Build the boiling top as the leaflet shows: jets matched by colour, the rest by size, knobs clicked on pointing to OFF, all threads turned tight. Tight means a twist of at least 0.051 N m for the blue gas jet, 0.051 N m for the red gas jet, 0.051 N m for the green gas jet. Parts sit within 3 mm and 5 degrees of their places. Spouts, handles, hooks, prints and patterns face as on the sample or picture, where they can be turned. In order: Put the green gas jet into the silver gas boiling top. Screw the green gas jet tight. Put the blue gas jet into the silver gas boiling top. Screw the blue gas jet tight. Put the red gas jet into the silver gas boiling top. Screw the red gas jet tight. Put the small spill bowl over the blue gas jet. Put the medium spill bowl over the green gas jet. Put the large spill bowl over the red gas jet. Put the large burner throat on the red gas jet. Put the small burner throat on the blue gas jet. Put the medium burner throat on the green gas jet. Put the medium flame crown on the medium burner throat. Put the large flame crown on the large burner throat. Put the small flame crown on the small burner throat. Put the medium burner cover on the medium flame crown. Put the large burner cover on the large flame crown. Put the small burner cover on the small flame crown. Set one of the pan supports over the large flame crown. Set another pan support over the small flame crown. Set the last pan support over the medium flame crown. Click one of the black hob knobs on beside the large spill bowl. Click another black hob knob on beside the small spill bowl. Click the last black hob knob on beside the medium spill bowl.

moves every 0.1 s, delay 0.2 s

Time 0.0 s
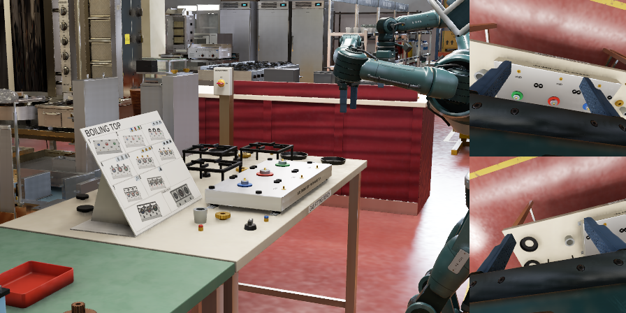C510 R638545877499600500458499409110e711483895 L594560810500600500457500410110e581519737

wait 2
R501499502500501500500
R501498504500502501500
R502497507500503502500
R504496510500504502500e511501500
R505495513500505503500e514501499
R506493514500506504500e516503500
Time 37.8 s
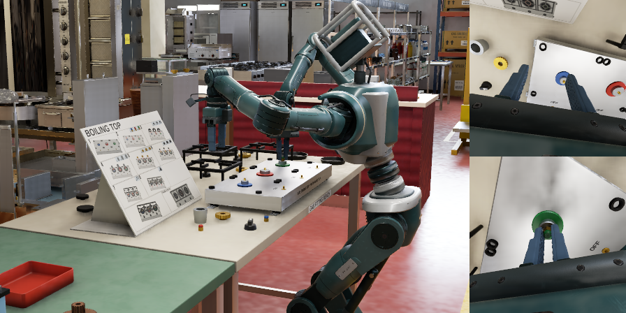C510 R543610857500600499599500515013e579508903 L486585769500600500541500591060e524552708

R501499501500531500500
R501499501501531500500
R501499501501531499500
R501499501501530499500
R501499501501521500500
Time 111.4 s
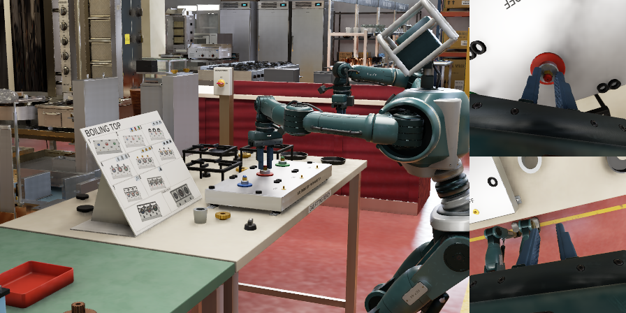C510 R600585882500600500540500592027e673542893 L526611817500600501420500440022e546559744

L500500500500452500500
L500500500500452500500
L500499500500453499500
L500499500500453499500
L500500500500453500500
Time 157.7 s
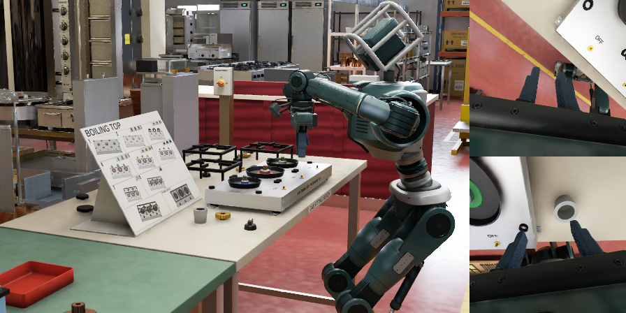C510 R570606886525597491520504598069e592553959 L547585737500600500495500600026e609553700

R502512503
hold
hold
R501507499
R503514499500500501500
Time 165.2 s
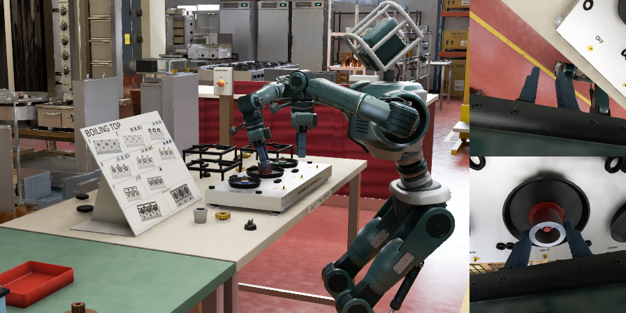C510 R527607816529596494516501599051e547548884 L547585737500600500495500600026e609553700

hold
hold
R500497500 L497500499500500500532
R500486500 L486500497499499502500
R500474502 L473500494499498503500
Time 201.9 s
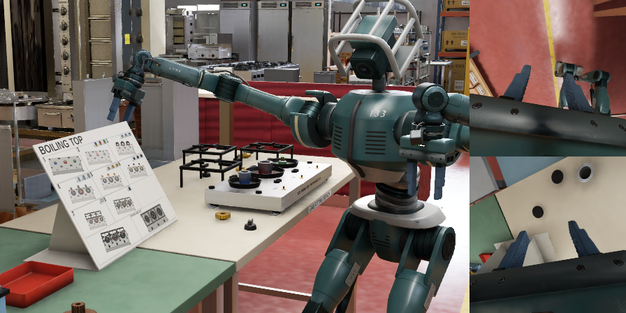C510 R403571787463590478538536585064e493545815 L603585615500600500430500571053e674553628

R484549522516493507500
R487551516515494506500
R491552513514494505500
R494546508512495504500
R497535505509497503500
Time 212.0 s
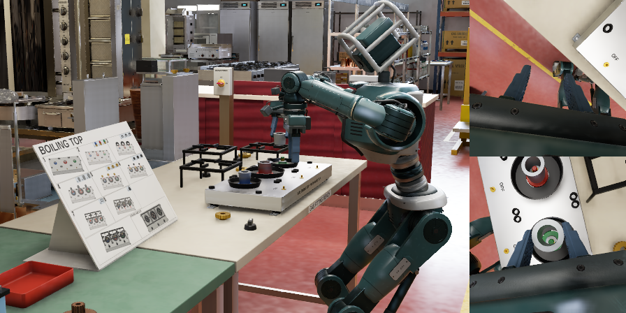C510 R540588854477585453410500543046e588550946 L540585723500600500495500600053e601553686

hold
hold
R503505503500498500500
R506512505500496500500
R507521506499494500500
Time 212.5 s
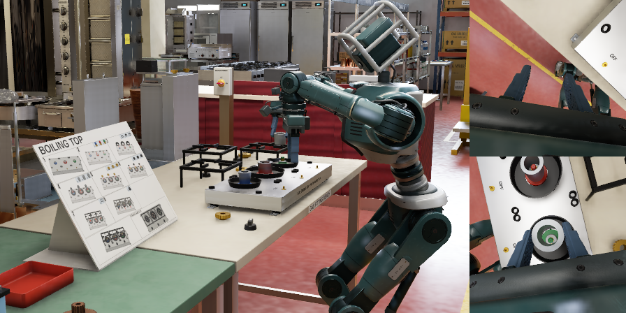C510 R540588854477585453410500543046e588550946 L540585722500600500495500600053e602553685

R505527505499494501500
R503526502
R501521501500499500500
R500512500
hold
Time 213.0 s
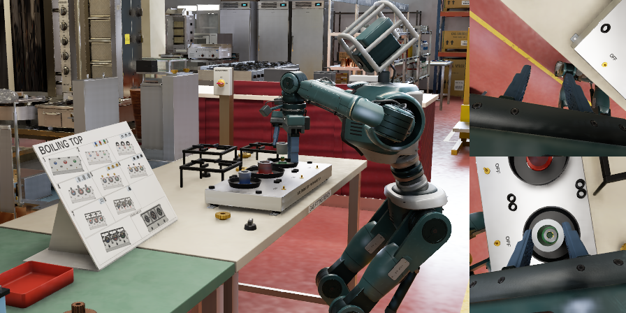C510 R543600856480585450407499536046e592555948 L540585722500600500495500600053e602553685

hold
hold
R501500500
R501503500
R501505500
R501505500
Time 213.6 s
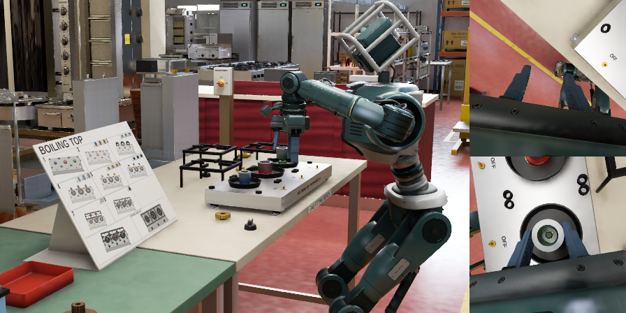C510 R543602856480585450407499536046e592556948 L540585722500600500495500600053e602553685

R501505500
R500505500
R500505500
R500505500
R500505500
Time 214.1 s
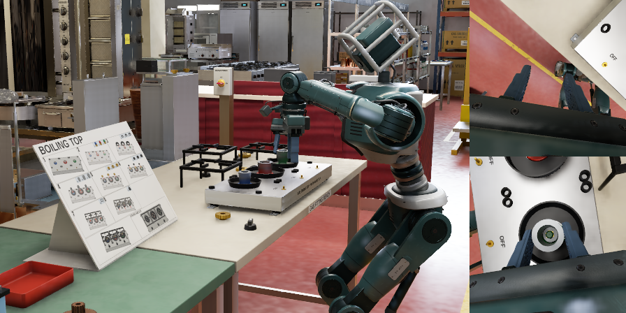C510 R543605856480585450407499536046e592557948 L540585722500600500495500600053e602553685

R500504500
R500504500
R500505500
R500500500
hold
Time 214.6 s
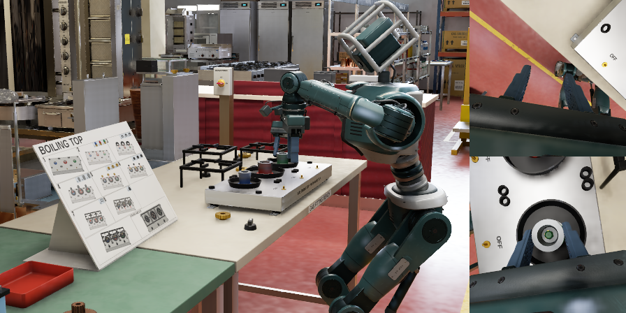C510 R543607856480584450407499536046e592557948 L540585722500600500495500600053e602553685

hold
hold
hold
hold
R500500500500500500513
hold
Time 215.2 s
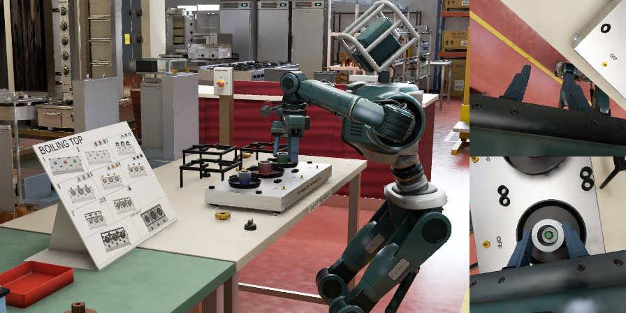C510 R543607856480585450407499536046e591557948 L540585722500600500495500600053e602553685

hold
hold
R500499500
R500489500
R499476501500501499500
R486475512502507495500
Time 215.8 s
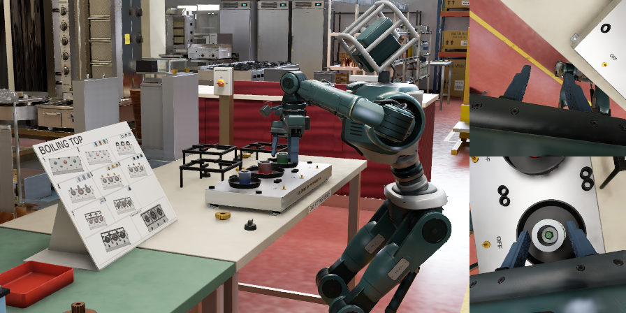C510 R543607856481585450407500536059e591557948 L540585722500600500495500600053e602553685

R470484526505515489505
R460493537508522485500
R459499542509526484500
R459501544510529484500e480487489
R459503544512532484500
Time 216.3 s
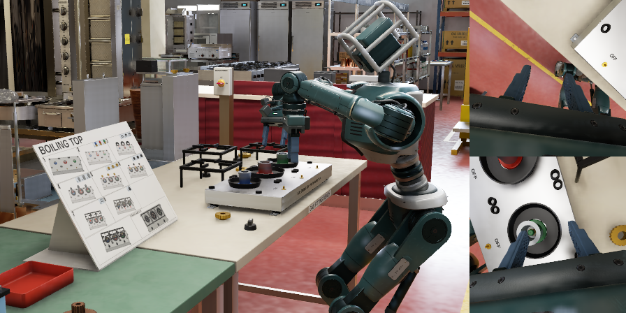C510 R530598867485591462419511557064e586553945 L540585722500600500495500600053e602553685

R460509541513533486500
R463519538514532488500
R472533530513530491500
R483544520512526493500
R493543511510519496500e483505489
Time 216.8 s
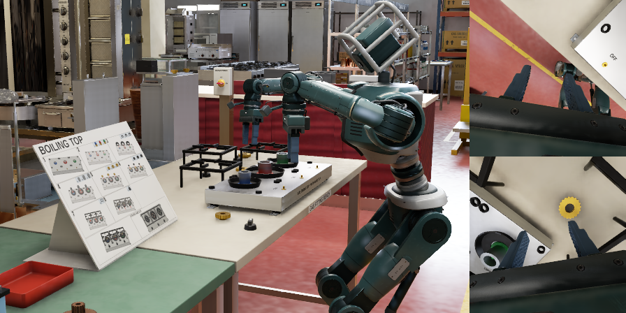C510 R510603888496599487466511593064e573548937 L540585722500600500495500600053e602553685

R498532505507513498500e488504492
R500518502e495500496
R500507501501502500500e499500499
hold
hold
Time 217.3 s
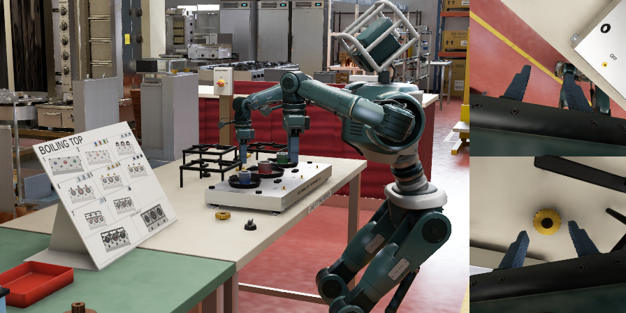C510 R507620893500600500491500600064e568550934 L540585722500600500495500600053e602553685

R499507499500500501500
R498513499499500501500
R499515499
R500513500
R500510500
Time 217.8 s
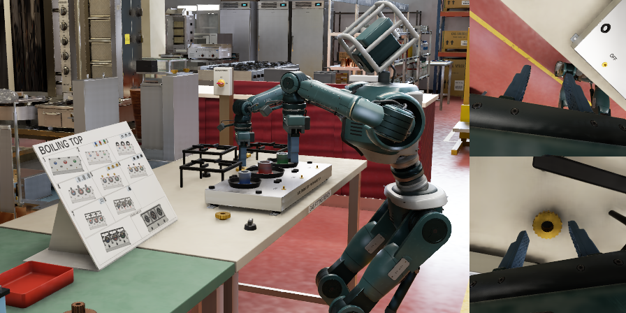C510 R507623892499600499492501600064e567551934 L540585722500600500495500600053e601553685

R500508500
hold
hold
R500500500
R500500500500500500460
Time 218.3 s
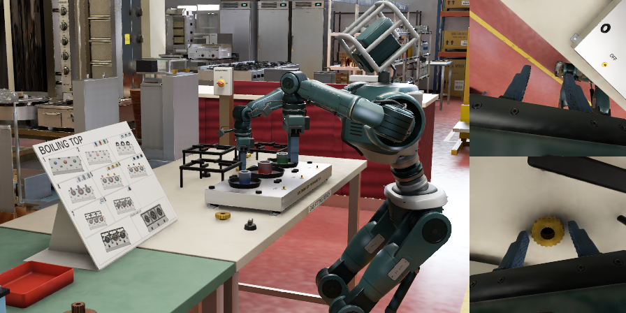C510 R507627892499600499492501600064e567553934 L540585722500600500495500600053e601553685

R500500500500500500460
R500500500500500500460
R500500500500500500460
R500500500500500500490
R500500500500500500490
R500500500500500500490
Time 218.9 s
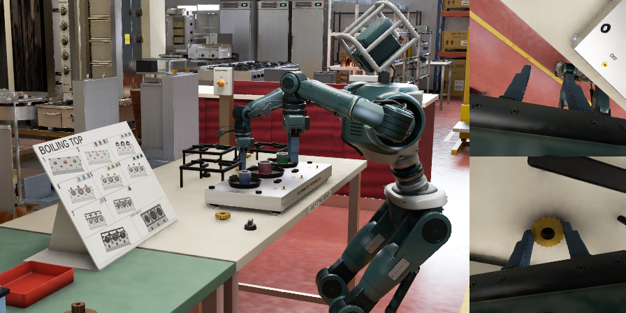C510 R507627892499600499492501600047e567553934 L540585722500600500495500600053e601553685

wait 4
R500486500500498500500
R501470499500496500500
R504455495500492501500
R509450491500488500500
R516451484500485500500
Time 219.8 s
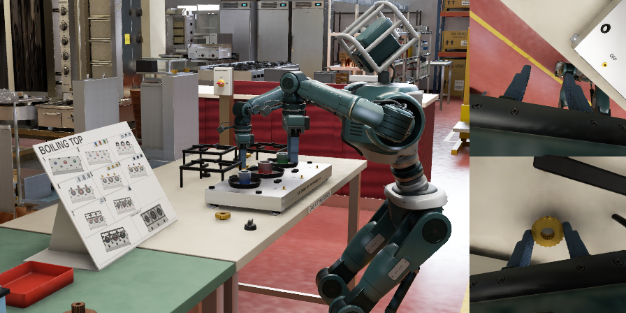C510 R507619892499600499488501599047e569550935 L540585722500600500495500600053e601553685

R523457477500483500500e507481500
R531469469500483500500e505484499
R536479464500483499500
R539490462500482499500
R540497461500483500500
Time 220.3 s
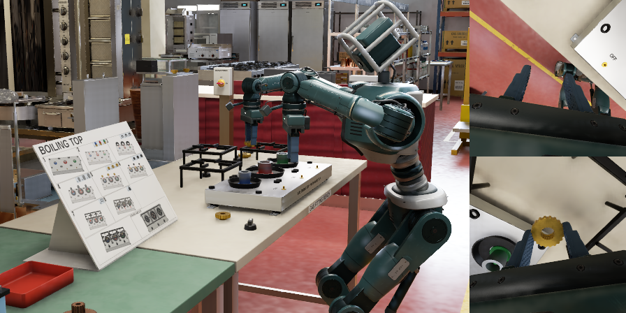C510 R519598880498600499460500592047e572542935 L540585722500600500495500600053e601553685

R539501461500485500500
R537503464500487500500
R530506470500489499500e489492488
R522508479499493499500e492494490
R511506489499497500500
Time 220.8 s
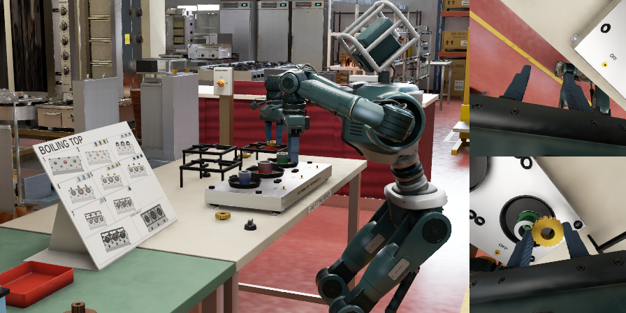C510 R539597861498600500436499577047e567538930 L540585722500600500495500600053e601553685

R504503496
hold
hold
hold
R501501501
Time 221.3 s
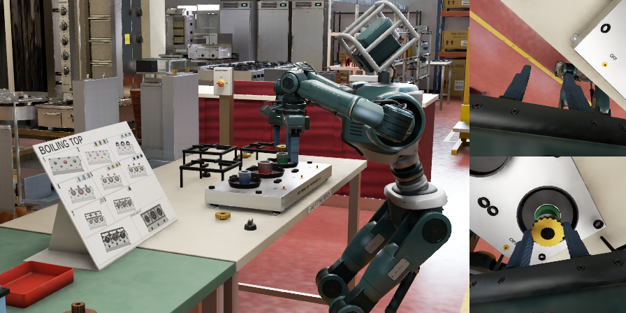C510 R543599857499600499433500574047e566538929 L540585722500600500495500600053e601553685

R501504501
R501505501
R500505500
R500504500
R500504500
R500504500
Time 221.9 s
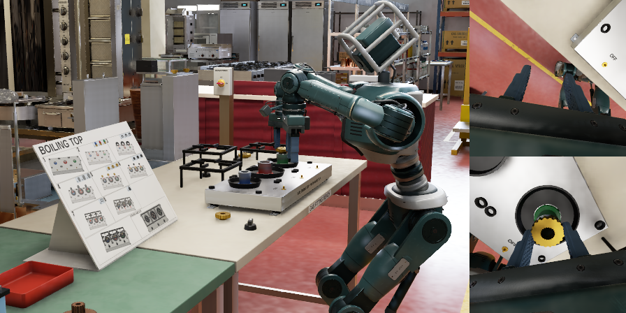C510 R544602857499600499433500574047e566539929 L540585722500600500495500600053e602553685

R500505500
R500505500
R500504500
R500500500
hold
hold
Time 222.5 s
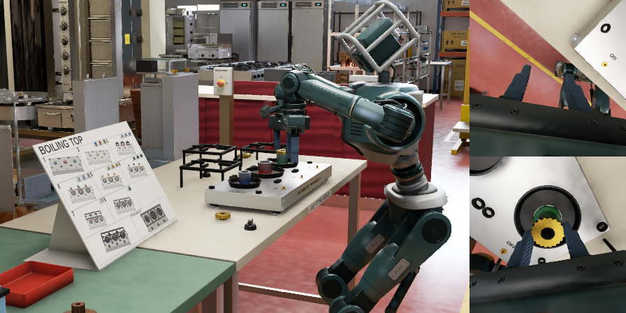C510 R544603857499600499433500574047e566540929 L540585722500600500495500600053e602553685

hold
hold
hold
R500500500500500500513
hold
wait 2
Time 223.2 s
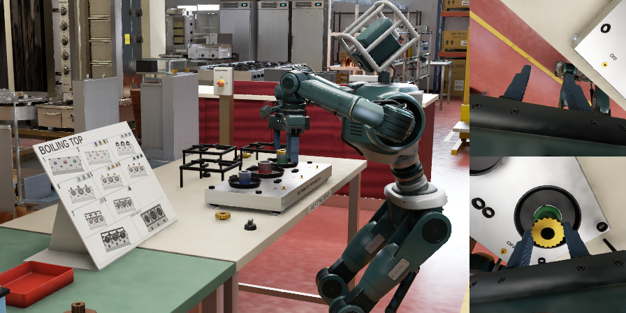C510 R544603857499600499433500574056e566540929 L540585722500600500495500600053e602553685

R500494500
R499481502500502500500
R496471512500505500500
R492470529500510499500
R487477544500514499510
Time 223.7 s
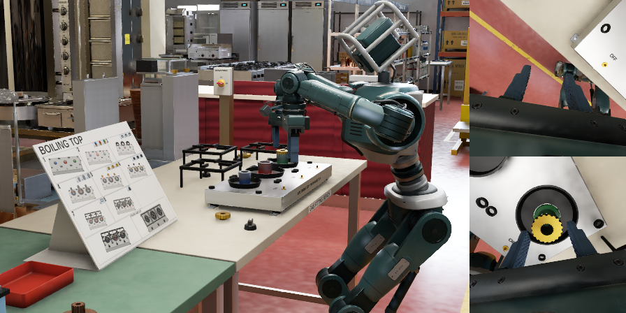C510 R543597859499600499435500576060e568538930 L540585722500600500495500600053e601553685

R485486553500517500500
R483493556501519500500e530514522
R482497556501521499500e527513518
R478499553501522499500
R471500551501523500500
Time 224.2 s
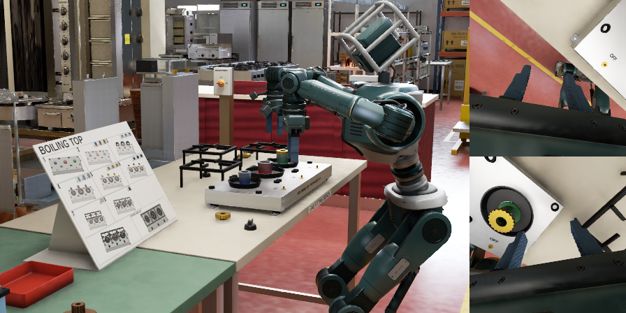C510 R535589885499600499462501593070e584544942 L540585722500600500495500600053e602553685

R468501549501523500500
R469501550501523500500
R473501552501523500500
R477501555501523500500e502500501
R481500556501523500500
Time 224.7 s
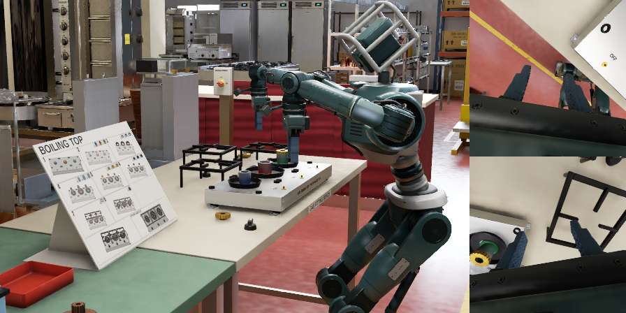C510 R520589912500600499503501600070e587548945 L540585722500600500495500600053e602553685

R485500557501523501500
R490502557501522500500
R494503558502522500500
R497507557502522500500
R499515556501523500500
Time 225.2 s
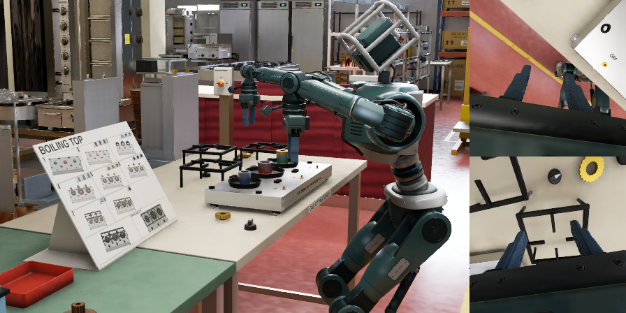C510 R514590942500600499543501591070e587549945 L540585722500600500495500600053e602553685

R498526551501522500500
R494537543501520500500
R492544532502518500500e486507495
R493548521502516501500e489507496
R495544512501513501500e492510497
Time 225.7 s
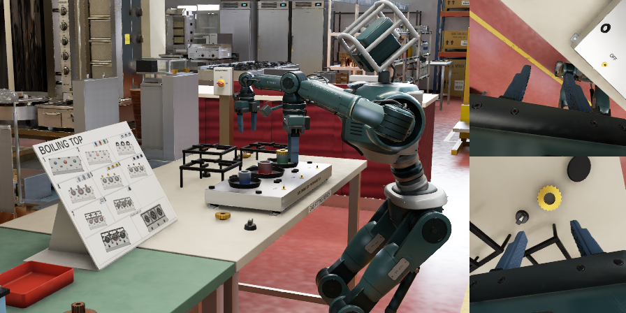C510 R512604966501600499573500568070e583553944 L540585722500600500495500600053e602553685

R497534505501508500500
R499521501501504500500
R500509500500502501500
R500502500
R499500500500500500500
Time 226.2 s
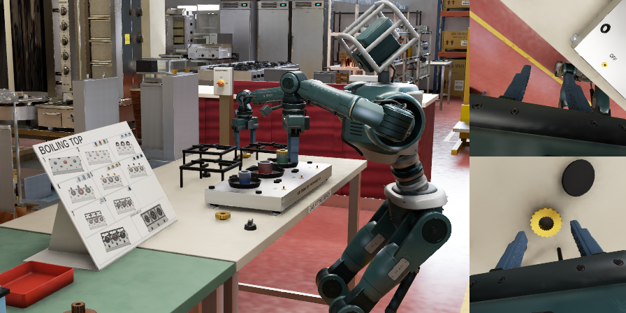C510 R511620969500600500582500557070e581556943 L540585722500600500495500600053e602553685

hold
hold
R499507500500500501500
R498513501
R498515501
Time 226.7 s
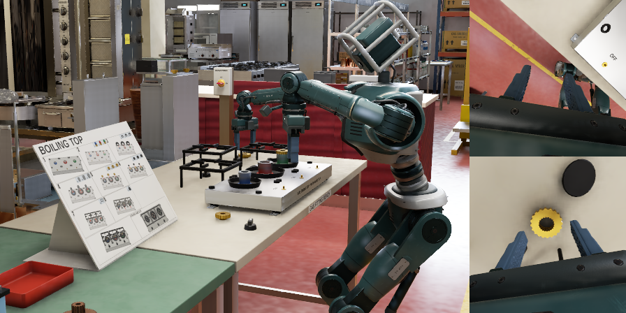C510 R510620969499600500582501557070e580557943 L540585722500600500495500600053e602553685

R499513500
R500510499
R500508500
hold
hold
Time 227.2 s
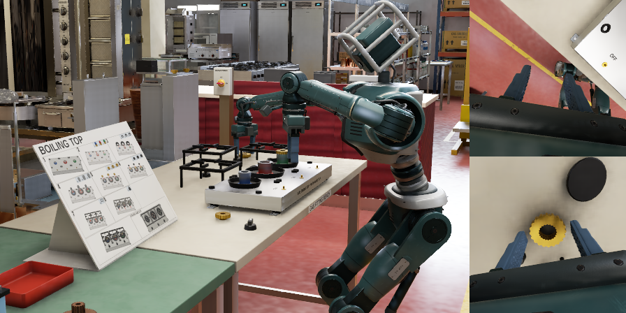C510 R510627970499600500582501557070e579559943 L540585722500600500495500600053e602553685

hold
R500500500500500500460
R500500500500500500460
R500500500500500500460
R500500500500500500460
R500500500500500500460
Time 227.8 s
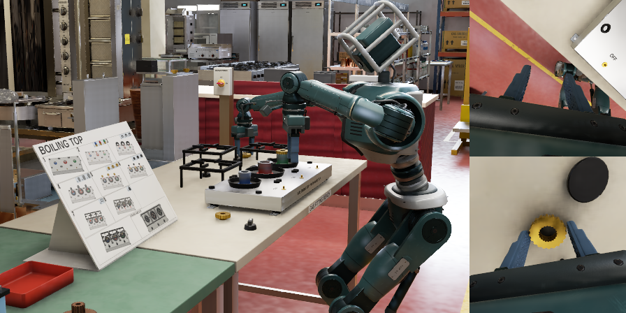C510 R510627970499600500582501557052e579559943 L540585722500600500495500600053e602553685

R500500500500500500490
R500500500500500500490
R500500500500500500490
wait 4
R500485500500498500500
R500469500500496500500
R500453498500493501500
R500446497500490500500
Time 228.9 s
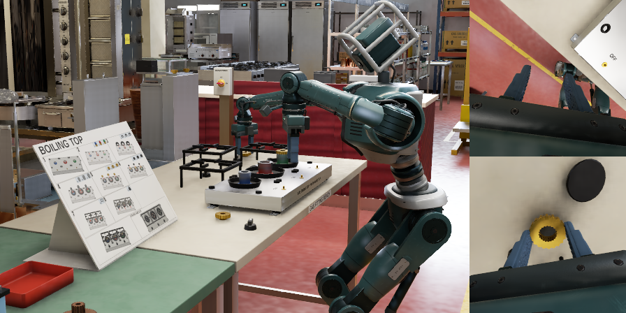C510 R510621970499600500581501559052e580557943 L540585722500600500495500600053e601553685

R501444493500488500500
R501450484500487500500
R503469467500486500500
R504489451500485499500e514495505
R504499443500484499500
